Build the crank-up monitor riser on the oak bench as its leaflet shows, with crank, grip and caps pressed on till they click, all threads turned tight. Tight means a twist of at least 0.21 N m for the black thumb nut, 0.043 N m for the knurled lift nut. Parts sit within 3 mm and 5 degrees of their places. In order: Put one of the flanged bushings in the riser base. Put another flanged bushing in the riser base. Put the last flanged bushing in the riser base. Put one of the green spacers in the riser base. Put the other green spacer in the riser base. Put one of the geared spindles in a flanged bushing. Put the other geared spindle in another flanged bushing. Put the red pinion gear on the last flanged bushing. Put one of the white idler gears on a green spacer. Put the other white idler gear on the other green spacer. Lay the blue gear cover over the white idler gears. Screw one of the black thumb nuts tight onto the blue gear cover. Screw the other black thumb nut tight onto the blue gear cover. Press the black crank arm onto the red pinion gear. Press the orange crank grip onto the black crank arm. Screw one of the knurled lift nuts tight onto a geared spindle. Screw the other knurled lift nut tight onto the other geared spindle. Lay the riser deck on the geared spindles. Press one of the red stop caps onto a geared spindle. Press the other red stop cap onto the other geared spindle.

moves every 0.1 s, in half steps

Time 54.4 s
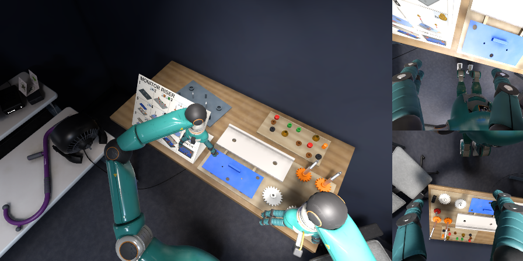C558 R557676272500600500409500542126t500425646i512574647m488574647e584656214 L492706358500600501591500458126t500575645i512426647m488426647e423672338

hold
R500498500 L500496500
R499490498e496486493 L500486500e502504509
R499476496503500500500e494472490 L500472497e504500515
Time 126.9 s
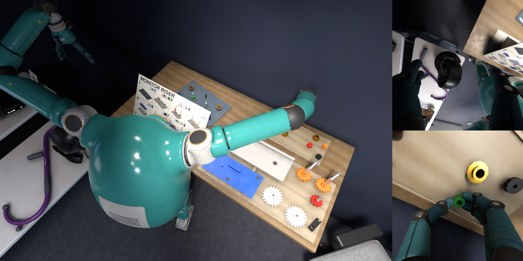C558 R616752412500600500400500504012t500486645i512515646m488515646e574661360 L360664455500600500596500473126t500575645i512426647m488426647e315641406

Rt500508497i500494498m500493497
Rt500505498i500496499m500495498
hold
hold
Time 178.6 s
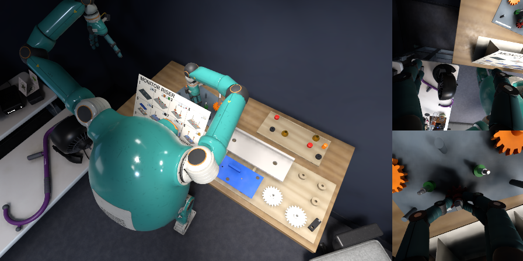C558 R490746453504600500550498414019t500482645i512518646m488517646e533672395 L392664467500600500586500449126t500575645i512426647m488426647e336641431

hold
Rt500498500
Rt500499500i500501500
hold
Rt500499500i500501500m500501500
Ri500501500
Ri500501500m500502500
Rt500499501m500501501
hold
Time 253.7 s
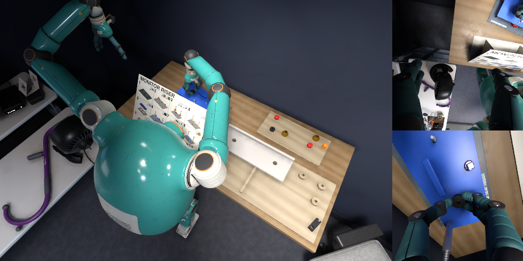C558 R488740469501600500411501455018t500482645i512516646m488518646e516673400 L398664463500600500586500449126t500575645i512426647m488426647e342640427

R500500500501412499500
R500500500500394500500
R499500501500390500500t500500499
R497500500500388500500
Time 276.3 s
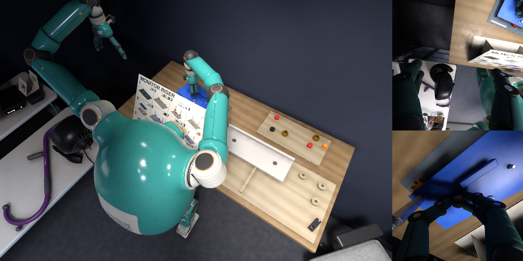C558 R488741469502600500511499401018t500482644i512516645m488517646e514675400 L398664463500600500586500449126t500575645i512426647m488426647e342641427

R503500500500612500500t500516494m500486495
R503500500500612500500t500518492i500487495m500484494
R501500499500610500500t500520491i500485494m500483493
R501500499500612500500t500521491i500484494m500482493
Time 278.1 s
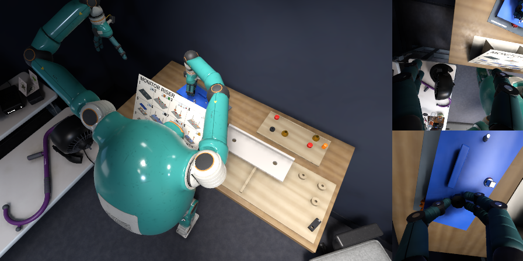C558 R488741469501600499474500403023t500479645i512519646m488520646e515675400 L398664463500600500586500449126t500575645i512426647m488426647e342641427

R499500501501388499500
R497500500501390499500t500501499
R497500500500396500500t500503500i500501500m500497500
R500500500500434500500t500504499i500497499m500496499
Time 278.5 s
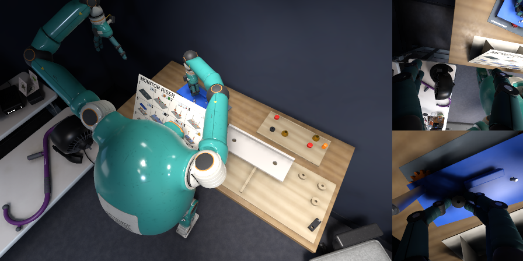C558 R488741469502600500543499410022t500480645i512519646m488519646e514675400 L398664463500600500586500449126t500575645i512426647m488426647e342641427

R500500500500486500500t500515495i500488497m500488496
R503500500500544500500t500525488i500480493m500481492
R503500500500588500500t500526487i500480492m500479491
R503500500500608500500t500521490i500485494m500483493
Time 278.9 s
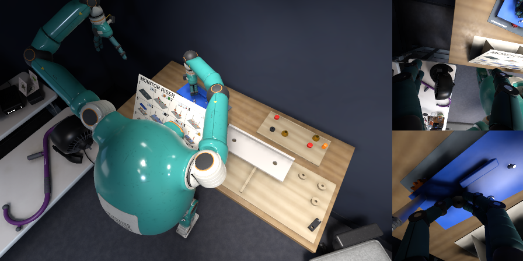C558 R488741469502600500511500401017t500483644i512516645m488517646e514675400 L398664463500600500586500449126t500575645i512426647m488426647e342641427

R503500500500612500500t500517493i500488496m500487496
R501500499500612500500t500518492m500486495
R501500499500612500500t500520491i500486495m500485494
R501500499500612500500m500484494
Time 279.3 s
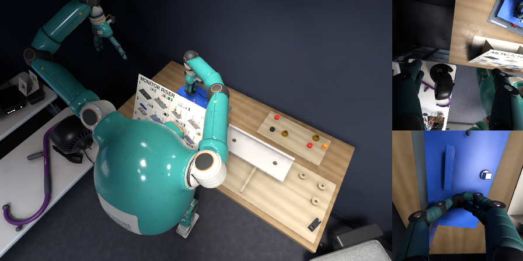C558 R488741469502600500434501425017t500483644i512516646m488517646e514674400 L398664463500600500586500449126t500575645i512426647m488426647e342641427

R501500499500604500500t500515494i500489496m500488496
R500500497500564500500t500505498i500496499m500496499
R499500499500516500500t500499500i500501500m500501500
R500500500500456500500t500498500i500502500m500502500
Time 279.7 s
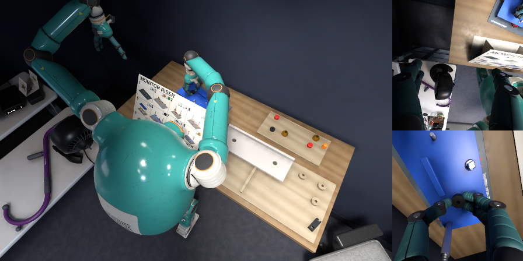C558 R488741469502600500413502450020t500481645i512518646m488518646e515674400 L398664463500600500586500449126t500575645i512426647m488426647e342641427

R500500500500412500500i500502500m500502500
R499500501500392500500t500499500i500501500
R497500500500388500500
R497500500500388500500
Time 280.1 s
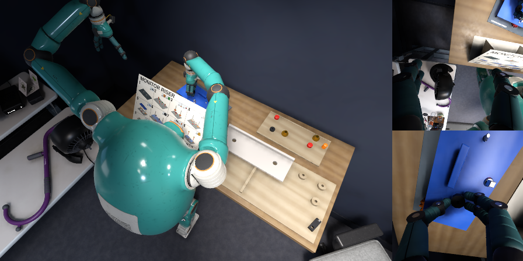C558 R488741469502600500474500403023t500479645i512519646m488520646e515675400 L398664463500600500586500449126t500575645i512426647m488426647e342641427

R499500501500388500500
R497500500500388500500t500501500
R499500499500396500500t500503501i500501501m500497501
R500500500500436500500t500499500m500501500
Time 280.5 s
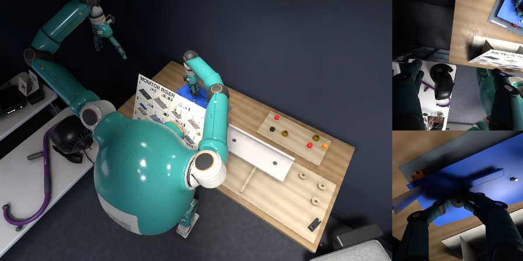C558 R488741469502600500548499412023t500480645i512520647m488519647e514675400 L398664463500600500586500449126t500575645i512426647m488426647e342641427

R501500501500486500500t500509497i500492498m500492498
R501500501500544500500t500520491i500483494m500484494
R501500501500588500500t500519492
R503500500500608500500t500516493i500487495
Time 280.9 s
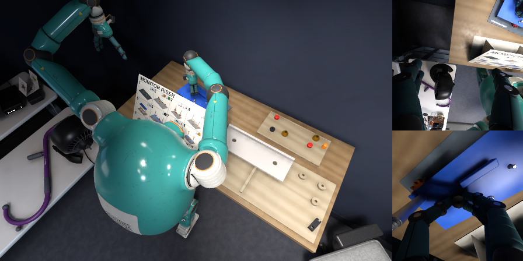C558 R488741469502600499511499401017t500483644i512517646m488516646e514675400 L398664463500600500586500449126t500575645i512426647m488426647e342641427

R501500499500612500500
R501500499500612500500t500517493i500487495
R501500499500612500500t500519492i500486495m500486494
R501500499500612500500m500485494
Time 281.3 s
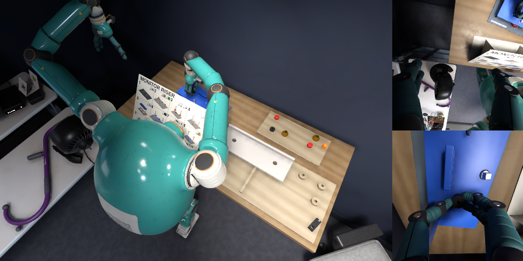C558 R488741469502600500434501425017t500483644i512516646m488516646e515675400 L398664463500600500586500449126t500575645i512426647m488426647e342641427

R501500499500604500500t500514494i500490496m500489496
R501500499500564500500t500505498i500496499m500496499
R500500500500516500500t500499500i500501500m500501500
R500500500500458500500t500498500i500502500m500502500
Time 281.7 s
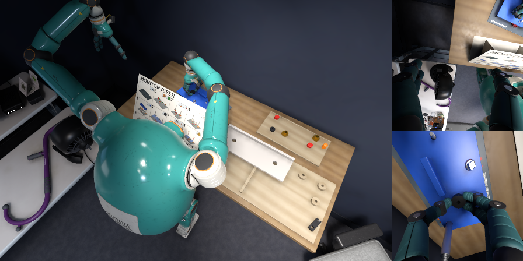C558 R488741469502600500411501454019t500481644i512517646m488517646e515674400 L398664463500600500586500449126t500575645i512426647m488426647e342641427

R500500500500412500500t500498500i500502500m500502500
R500500500500392500500
R497500500500388500500
R497500500500388500500
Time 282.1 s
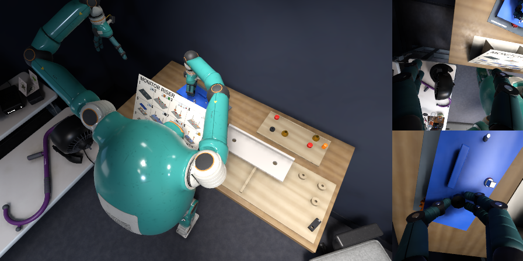C558 R488741469501600500464500407023t500479644i512519646m488519646e515675400 L398664463500600500586500449126t500575645i512426647m488426647e342641427

R497500500500388500500
R499500501501388499500
R500500500501396499500t500498501i500497500m500497500
R500500500500434500500t500508498i500493498m500493498
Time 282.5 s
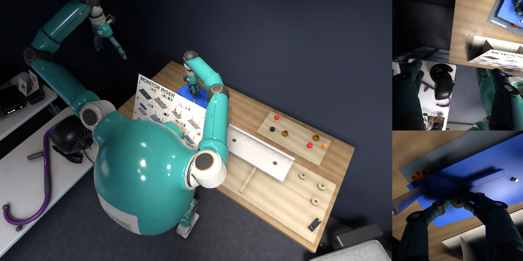C558 R488741469502600500548499412023t500479645i512519646m488518646e514675400 L398664463500600500586500449126t500575645i512426647m488426647e342641427

R500500500500484500500t500519493i500485495m500485495
R500500500500544500500t500527487i500480491m500480491
R501500501500588500500t500523488i500481492
R501500501500608500500t500523489m500481492
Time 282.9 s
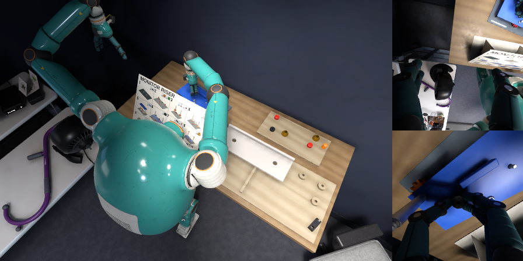C558 R488741469502600500511499401016t500483644i512516645m488516645e514675400 L398664463500600500586500449126t500575645i512426647m488426647e342641427

R501498499500612500500t500521490i500483493m500482493
R501498499500612500500t500521491i500483494
R501498499500612500500t500520491m500483494
R501498499500612500500i500484494m500484494
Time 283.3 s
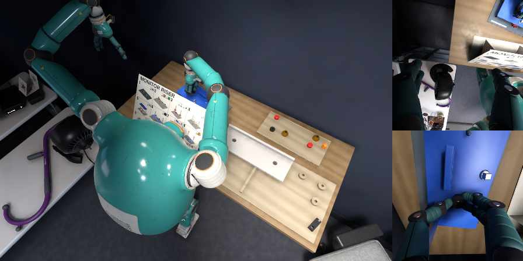C558 R488741469502600500434501425016t500482644i512516646m488515646e514675400 L398664463500600500586500449126t500575645i512426647m488426647e342641427

R501500499500604500500t500519492i500485494
R501500499500566500500t500518492m500485494
R500500500500526500500i500486495
Rt500517493i500487495m500486495
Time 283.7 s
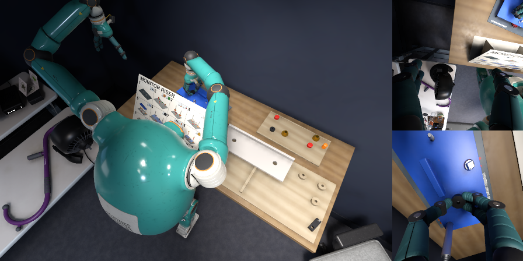C558 R488741469502600499410501456016t500482644i512516646m488516646e515674400 L398664463500600500586500449126t500575645i512426647m488426647e342641427

R500500500500500500500
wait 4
Rt500516494i500488496m500487495
R500500500500500500500t500508497i500494498m500494498
R500500500500492500500t500499500i500501500m500500501
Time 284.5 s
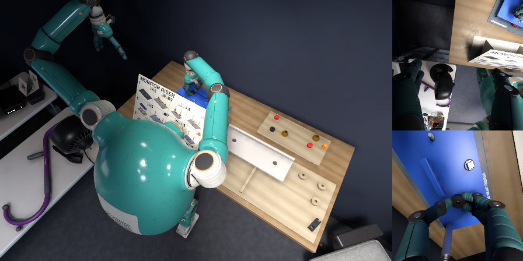C558 R488741469502600499411501455017t500482644i512516646m488516646e515674400 L398664463500600500586500449126t500575645i512426647m488426647e342641427

R500498500500454500500t500498500i500502500m500502500
R500498503500414500500t500498500i500503500m500503500
R500498503501394499500
R499496501503400500500t500502500i500498500m500496499
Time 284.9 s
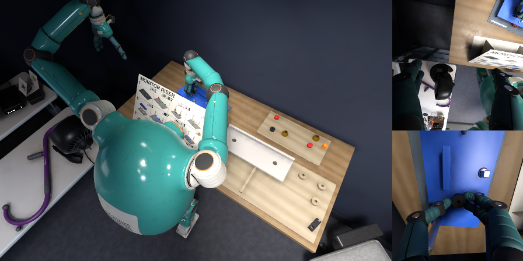C558 R488741469502600500446501416023t500479645i512520646m488519646e514674400 L398664463500600500586500449126t500575645i512426647m488426647e342641427

R500496500501438501500t500513496i500489497m500488497
R500500500500478500500t500523490i500481493m500480493
Rt500523489i500479492m500480492
R501500501500504500500t500521490i500482493m500482492
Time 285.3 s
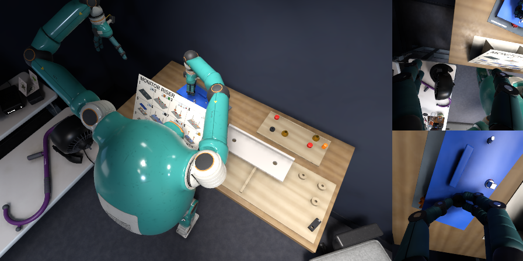C558 R488741469502600500471501404016t500483644i512517646m488515646e515674400 L398664463500600500586500449126t500575645i512426647m488426647e342641427

R501500501500516500500t500522490i500481493m500481492
R501500501500528500500t500523489
R501500501500534500500t500525487i500479491m500478490
R500500500500536500500
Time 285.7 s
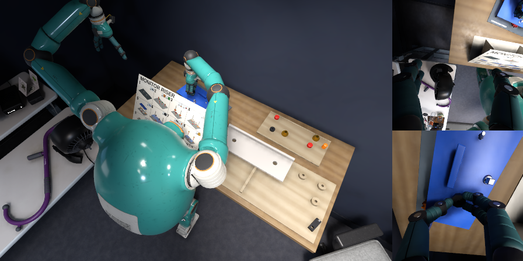C558 R488741469502600500455501411016t500483644i512517646m488515646e515674400 L398664463500600500586500449126t500575645i512426647m488426647e342641427

R500500500500536500500
R500500500500534500500
R500500500500522500500
hold
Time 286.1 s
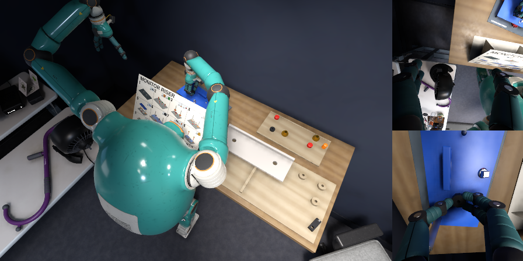C558 R488741469502600500437501422016t500483644i512516646m488515646e515674400 L398664463500600500586500449126t500575645i512426647m488426647e342641427

hold
R500500500500502500500t500519491i500484494m500483493
Rt500507497i500494498m500494498
Rt500499500i500501500m500501500
Rt500498500i500502500m500502500
Rt500498500i500503500m500503500
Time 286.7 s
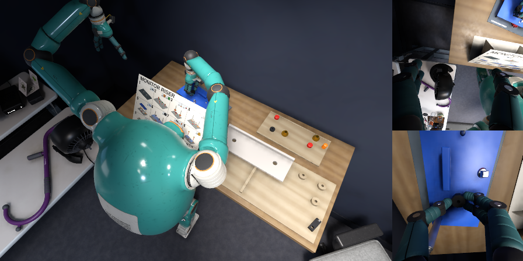C558 R488741469502600500436501423021t500480644i512519646m488518646e515674400 L398664463500600500586500449126t500575645i512426647m488426647e342641427

R499500501
Rt500499500
hold
Rt500501500
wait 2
R497478492t500499500i500501500m500501500
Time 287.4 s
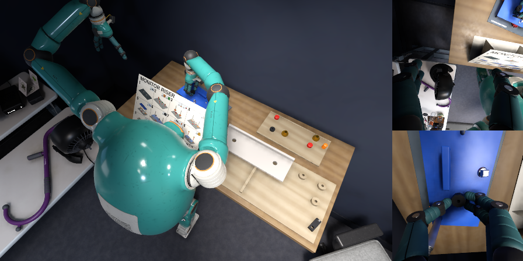C558 R488741469502600500436501423023t500480644i512521646m488519646e514674400 L398664463500600500586500449126t500575645i512426647m488426647e342641427

R494456480t500499500
R495438459m500502500
R501432436t500498500i500502500m500503500
R519434421t500497501
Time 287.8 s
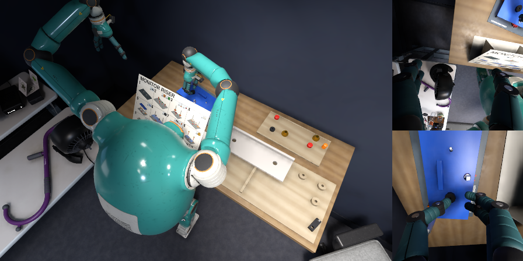C558 R487729461502600501436502423026t500479644i512522646m488521646e525665397 L398664463500600500586500449126t500575645i512426647m488426647e342641427

R540446413499502501500m500502500
R557460413t500498501
R570472414499502501500
R577486418497502500500
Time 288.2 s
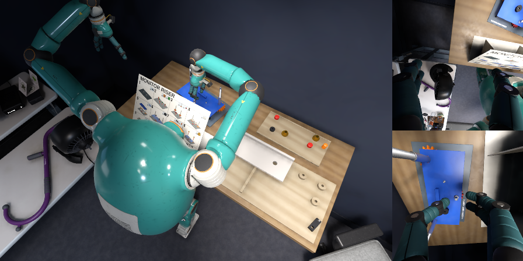C558 R498720443501600501435502424030t500476645i512523646m488523646e546657385 L398664463500600500586500449126t500575645i512426647m488426647e342641427

R584494423497502500500t500499500
R587502428499502501500
R588508433499502501500
R591514435497502500500
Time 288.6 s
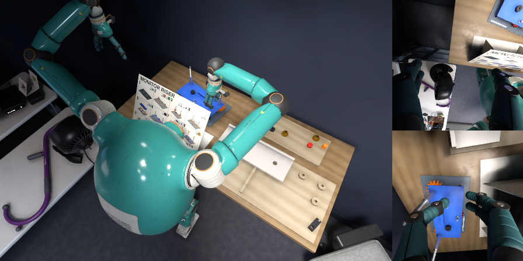C558 R514719429501600501434501425031t500475645i512523646m488523646e563657368 L398664463500600500586500449126t500575645i512426647m488426647e342641427

R593516440499502499500
R596518445500504500500
R596520448e540502416
R598524451e532502419
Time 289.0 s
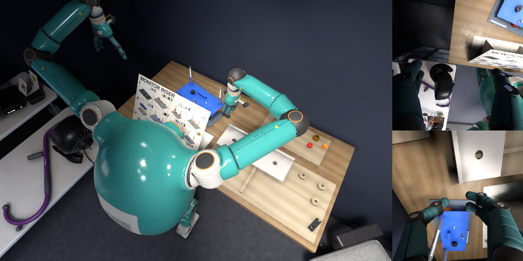C558 R537724414500600501432501426031t500475645i512523646m488523646e574658349 L398664463500600500586500449126t500575645i512426647m488426647e342641427

R597526455499502499500e526506425
R599530459e520510430
R601534462500502500500e516512438
R604530471500502500500
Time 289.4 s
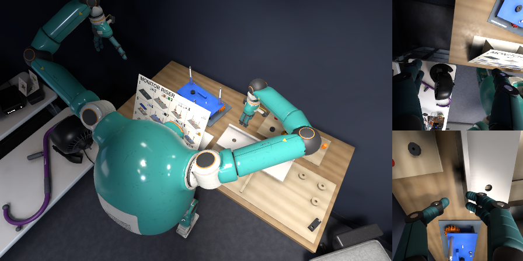C558 R558730405500600500432501427031t500475645i512523646m488523646e579660334 L398664463500600500586500449126t500575645i512426647m488426647e342640427

R603534478500502500500
R603538486
R602540496501502499500
R589536512
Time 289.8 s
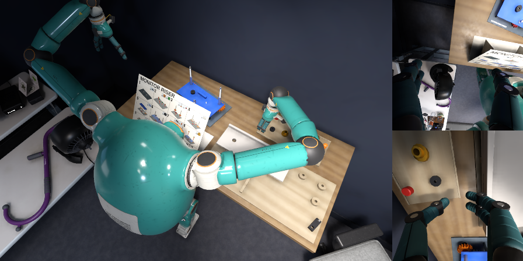C558 R580738402500600500431500428031t500475645i512523646m488523646e580664328 L398664463500600500586500449126t500575645i512426647m488426647e342641427

R571528525
R546520528
R526512525
R511506514
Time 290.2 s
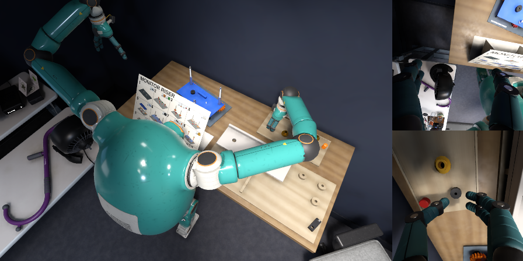C558 R592743407500600500431500428031t500475645i512523646m488523646e580668334 L398664463500600500586500449126t500575645i512426647m488426647e342641427

hold
R500500500
R500500500500502500500
hold
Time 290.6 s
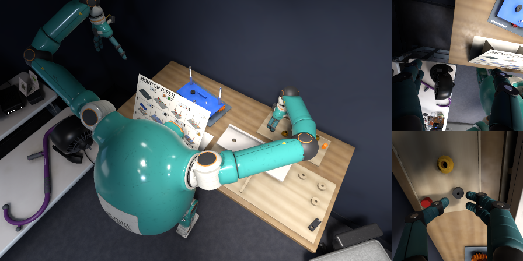C558 R592743407500600500430500428031t500475645i512523646m488523646e580668335 L398664463500600500586500449126t500575645i512426647m488426647e342641427

hold
R501518499
R503536497
R501538496
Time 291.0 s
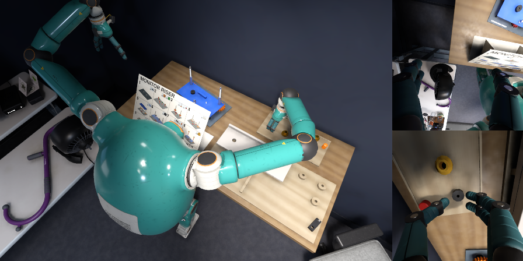C558 R592747407500600500430500429031t500475645i512523646m488523646e580670335 L398664463500600500586500449126t500575645i512426647m488426647e342641427

R501528499
R500518500
R500512500
R500506500
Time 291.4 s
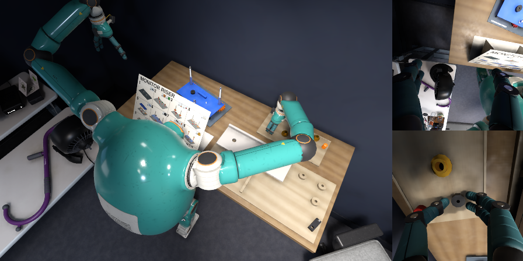C558 R593751407500600500430500429031t500475645i512523646m488523646e580672335 L398664463500600500586500449126t500575645i512426647m488426647e342641427

hold
hold
Rt500505500i500496500m500496500
hold
Ri500496500m500496500
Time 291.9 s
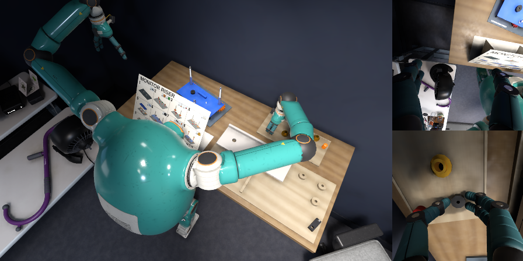C558 R593751407500600500430500429025t500479645i512521646m488521646e580672335 L398664463500600500586500449126t500575645i512426647m488426647e342641427

Rt500504500i500496500m500496500
Rt500503499i500498499m500498499
Rt500508497i500495498m500494498
Rt500510496i500494498m500493497
